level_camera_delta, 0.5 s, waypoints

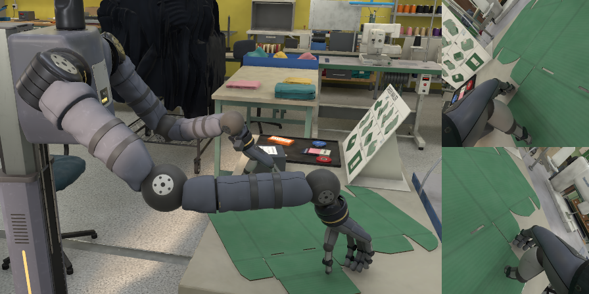R 278 572 823, -6 99 -16, 85 13 51, 50, tips 15 14 124, 21 79 125, 4 80 125, -12 80 122, -27 82 109. L 129 572 1244, -9 99 10, -100 -9 -1, 96, tips 15 12 123, 21 -106 124, 4 -107 125, -13 -107 122, -28 -104 102. Base. Camera 591, 1 34 94, 100 -2 0

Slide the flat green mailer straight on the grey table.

R482502500500500501501t500499500i500501500m500500500r500500500 L494500494501502501500m500501500 B500500500
